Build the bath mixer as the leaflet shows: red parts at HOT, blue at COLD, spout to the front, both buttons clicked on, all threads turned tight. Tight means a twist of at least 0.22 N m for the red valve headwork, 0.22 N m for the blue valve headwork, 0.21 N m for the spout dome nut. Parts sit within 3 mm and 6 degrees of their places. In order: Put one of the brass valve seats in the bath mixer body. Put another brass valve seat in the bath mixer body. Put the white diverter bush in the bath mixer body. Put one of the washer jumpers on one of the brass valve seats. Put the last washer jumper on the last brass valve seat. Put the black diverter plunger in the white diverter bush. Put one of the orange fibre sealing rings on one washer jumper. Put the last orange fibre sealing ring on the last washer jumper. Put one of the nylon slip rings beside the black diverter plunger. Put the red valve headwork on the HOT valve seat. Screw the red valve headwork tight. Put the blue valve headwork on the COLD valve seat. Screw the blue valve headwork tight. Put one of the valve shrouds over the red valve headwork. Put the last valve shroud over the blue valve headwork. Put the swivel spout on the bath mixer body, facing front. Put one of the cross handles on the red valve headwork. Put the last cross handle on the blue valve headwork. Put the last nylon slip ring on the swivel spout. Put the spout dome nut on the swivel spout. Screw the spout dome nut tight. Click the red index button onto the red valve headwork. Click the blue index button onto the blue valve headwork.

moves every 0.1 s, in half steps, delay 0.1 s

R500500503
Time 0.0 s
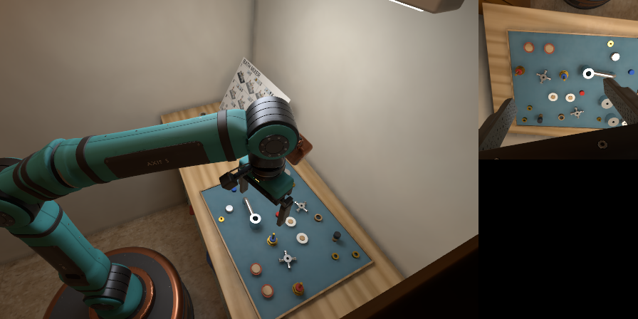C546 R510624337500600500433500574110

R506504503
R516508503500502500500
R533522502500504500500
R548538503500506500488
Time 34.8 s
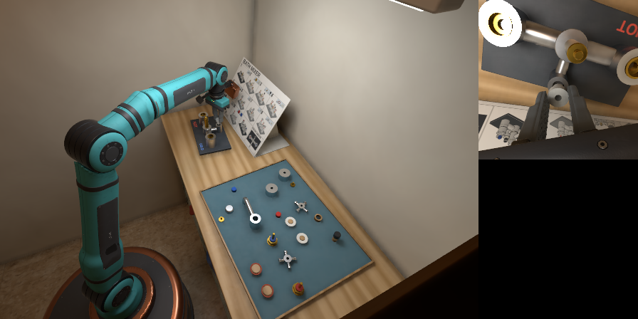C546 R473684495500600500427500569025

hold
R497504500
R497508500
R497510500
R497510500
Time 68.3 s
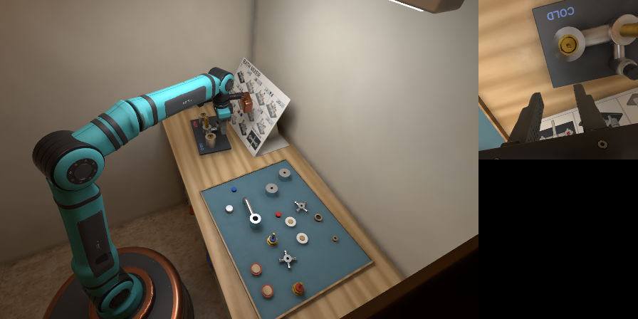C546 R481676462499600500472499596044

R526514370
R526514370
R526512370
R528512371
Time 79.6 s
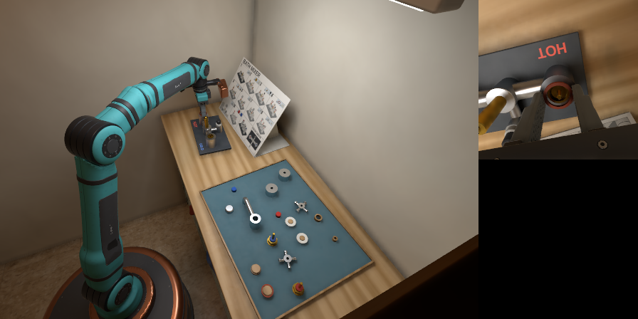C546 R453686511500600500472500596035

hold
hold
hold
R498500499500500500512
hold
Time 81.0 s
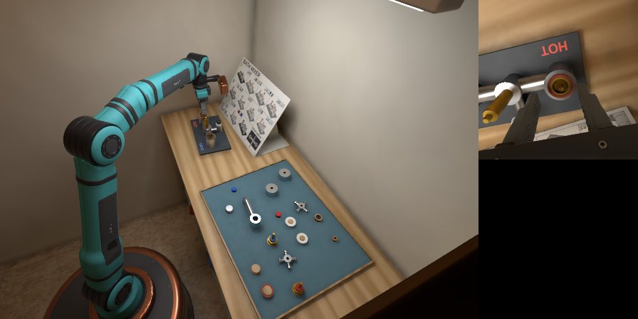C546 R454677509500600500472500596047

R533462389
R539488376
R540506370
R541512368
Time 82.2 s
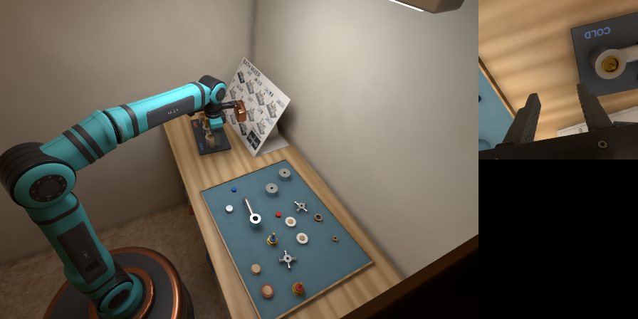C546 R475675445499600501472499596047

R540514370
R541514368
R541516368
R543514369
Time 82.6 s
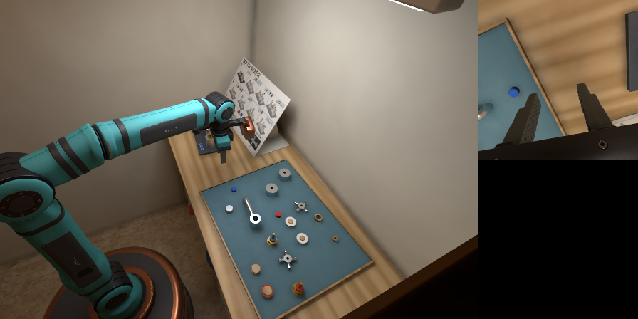C546 R482677422499600501472499596047

R542514371
R542514371
R543514369
R543514369
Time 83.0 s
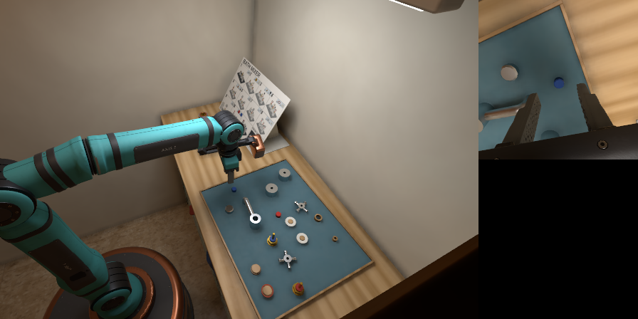C546 R489680400499600501472499596047

R543514369
R543516369
R543516369
R543514369
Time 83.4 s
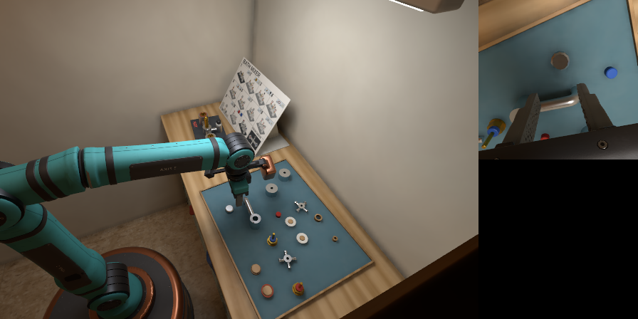C546 R496682377499600501472499596047

R545514369
R545514369
R545516369
R543514369
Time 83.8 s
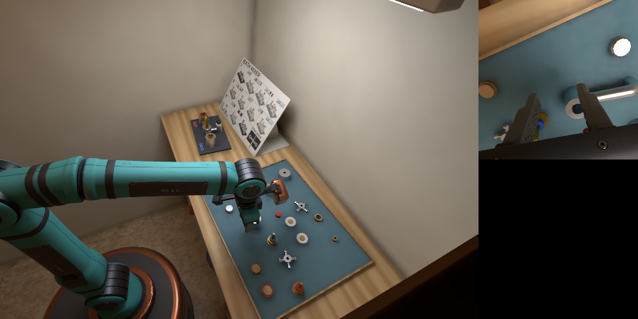C546 R504685354499600501472499596047

R543514369
R544514371
R543514377
R539514389
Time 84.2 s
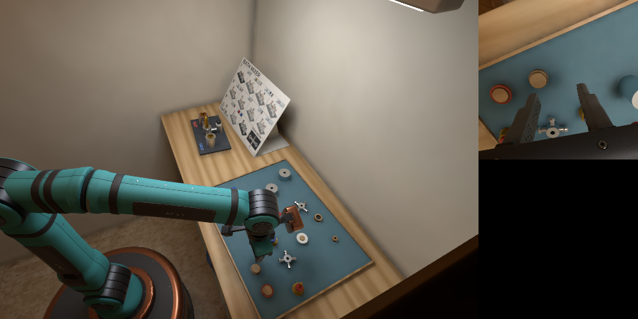C546 R511687331500600501472499596047

R532514407
R526516426
R517516451
R511514470
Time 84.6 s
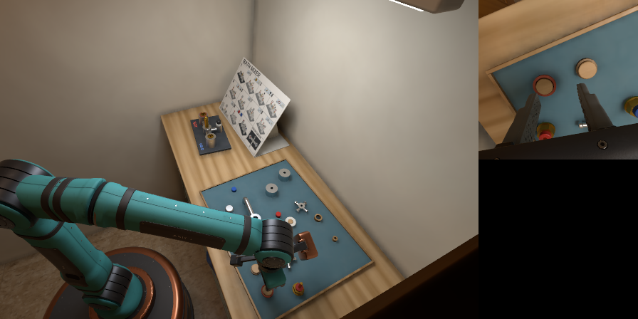C546 R516689315500600501472499596047

R506510487
hold
hold
hold
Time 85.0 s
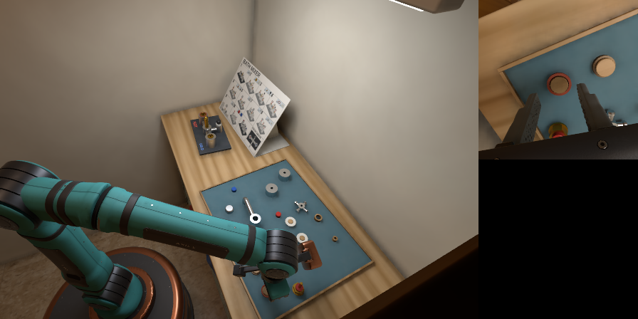C546 R517691312500600500472500596047

hold
hold
R501502504
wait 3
R499510502
R499520502
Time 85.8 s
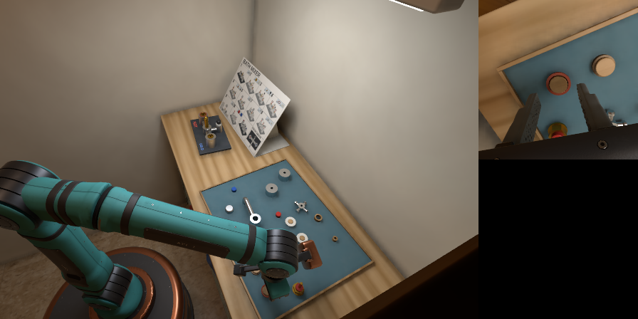C546 R518691313500600500472500596047

R499532502
R499536502
R499534502
R499530502
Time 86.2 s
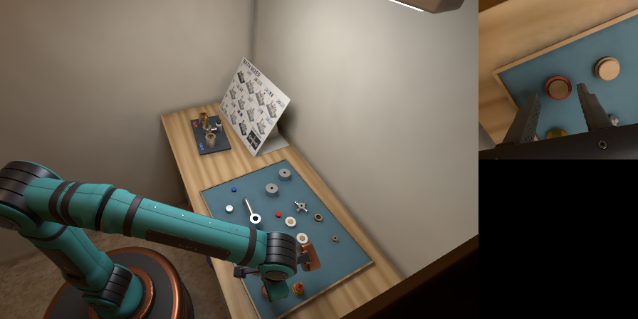C546 R518696313500600500472500596047

R499522502
R499514502
R499508502
hold
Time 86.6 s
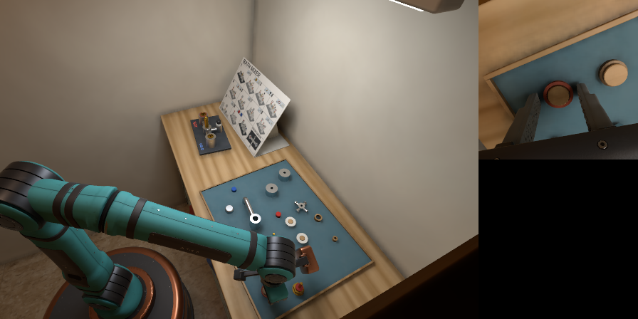C546 R518700313500600500472500596047

hold
R499500502500500500478
hold
hold
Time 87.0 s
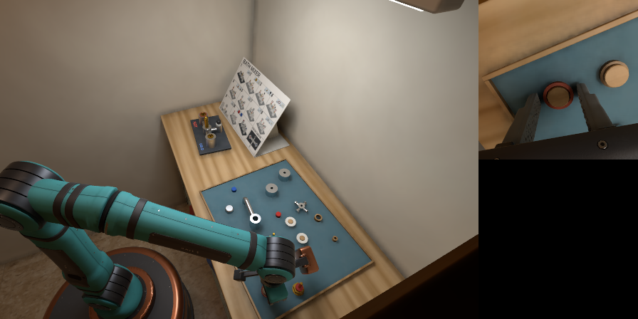C546 R517700313500600500472500596036

hold
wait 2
R499488504
R497474510
R490460533
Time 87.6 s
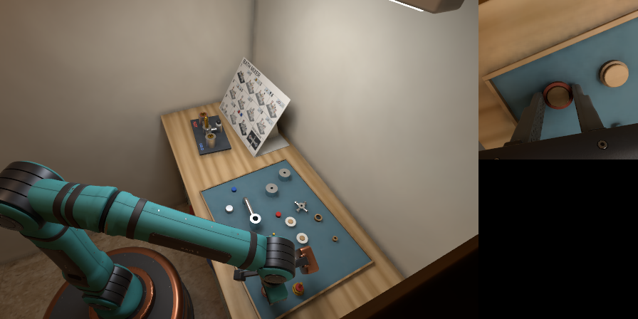C546 R517699313500600500472500596035

R482458561
R470462593
R462470614
R456480627
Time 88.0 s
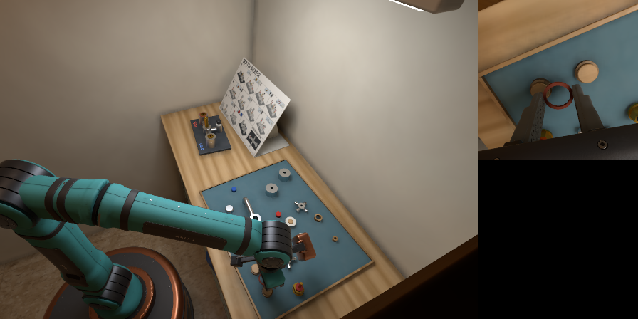C546 R514692324500600500472500596035

R455486631
R456490633
R456490633
R456492633
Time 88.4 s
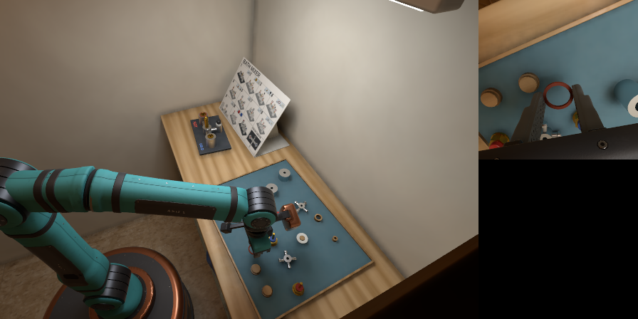C546 R507689346500600499472501596035

R456492633
R456492633
R456492633
R456492633
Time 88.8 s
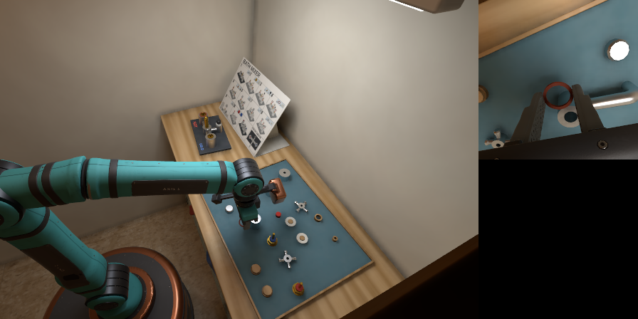C546 R499687368500600499472501596035

R456492633
R456492633
R456492633
R456492633
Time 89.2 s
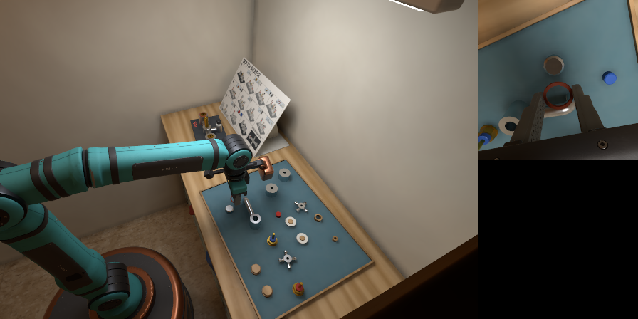C546 R492686391500600499472501596035

R456492633
R456492635
R456492635
R456492635
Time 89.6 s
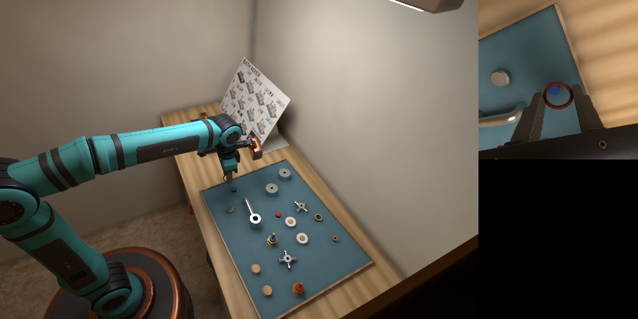C546 R484684413500600499471501596035

R456492633
R454492632
R456494633
R456492633
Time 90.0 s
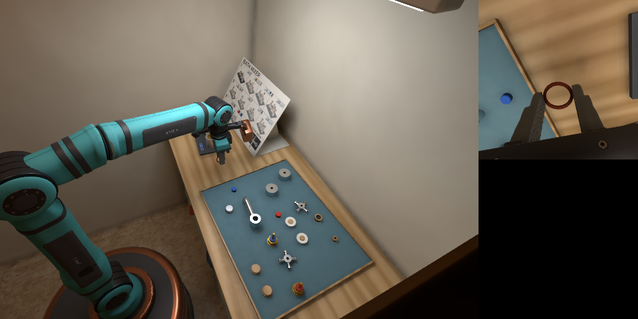C546 R477682436500600499471501596035

R456494633
R459496625
R462498614
R468502595
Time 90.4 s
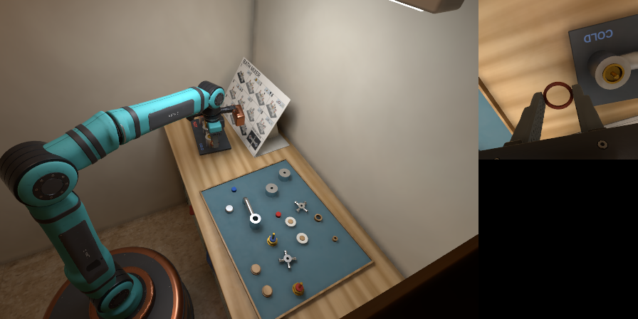C546 R470681458500600499471501596035

R473504576
R483508551
R489510530
R495510515
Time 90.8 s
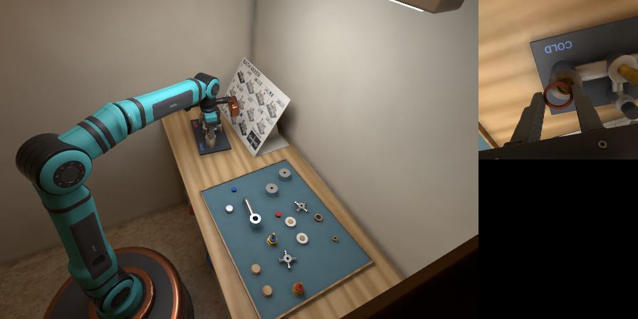C546 R466682470500600500472500596035

hold
R498502501
hold
hold
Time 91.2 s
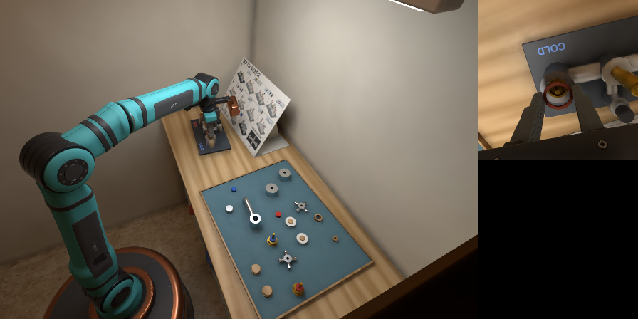C546 R466682471500600500472500596035

hold
hold
R498502499
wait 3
R498510501
R496518501
R496522501
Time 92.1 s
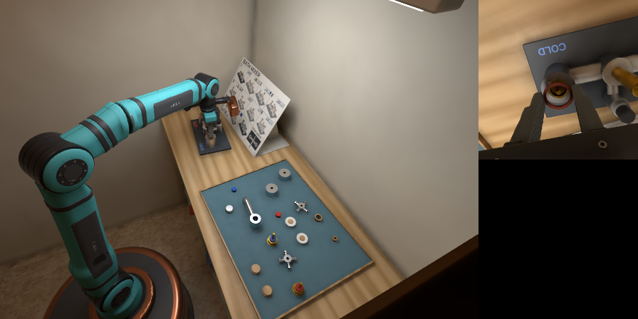C546 R465683471500600500472500596035

R498520499
R498516499
R498512499
R498508501
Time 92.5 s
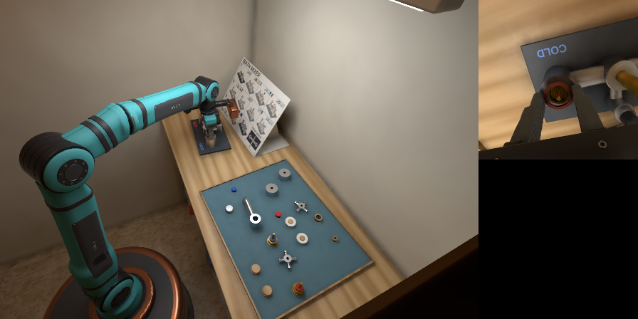C546 R465686471500600500472500596035

hold
hold
R499502502
hold
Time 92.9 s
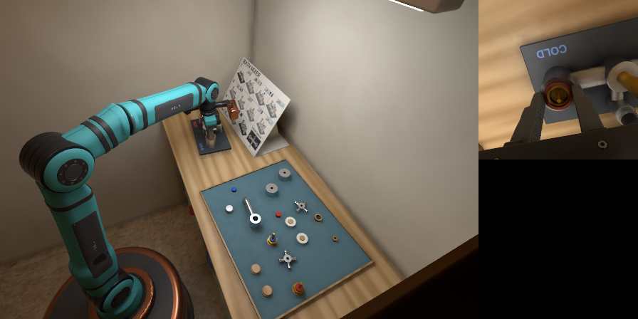C546 R465687471500600500472500596035

R499500502
hold
hold
R498500501500500500512
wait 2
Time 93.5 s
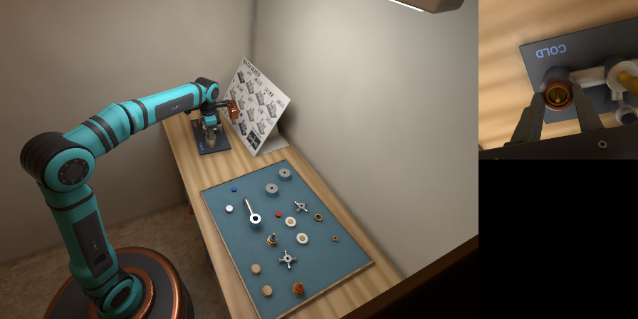C546 R465687471500600500472500596045

hold
R498494499
R501482498
R511470484
R525464464
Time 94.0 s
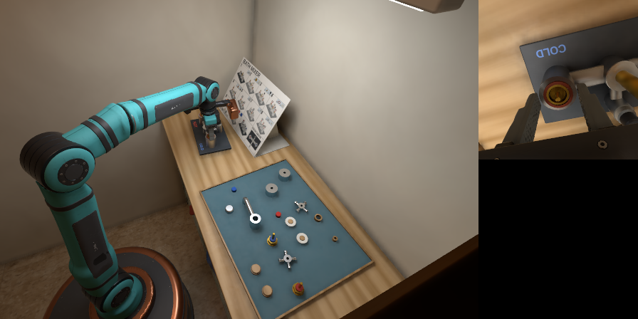C546 R465685471500600500472500596047

R545472438
R562486416
R575500403
R579508396
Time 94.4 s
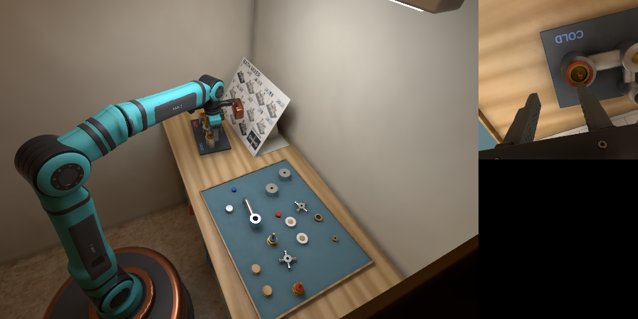C546 R474681460499600500472500596047

R579510394
R579512394
R579512394
R581512395
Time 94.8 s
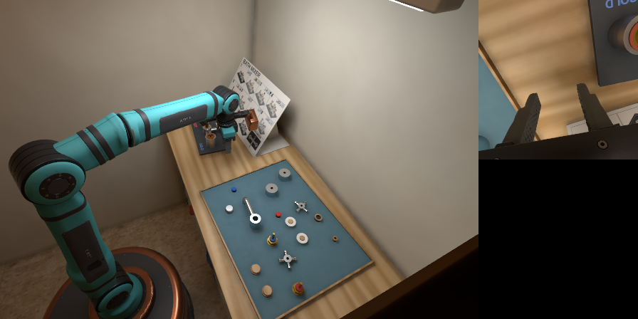C546 R488682442499600501472499596047

R581510395
R582510393
R581510393
R582512393
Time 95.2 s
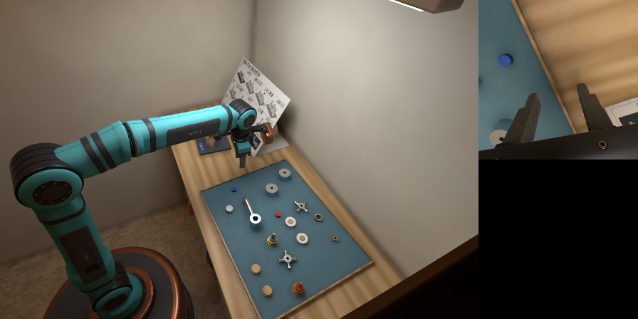C546 R502684423499600501472499596047

R581512395
R581512395
R581512395
R582512393
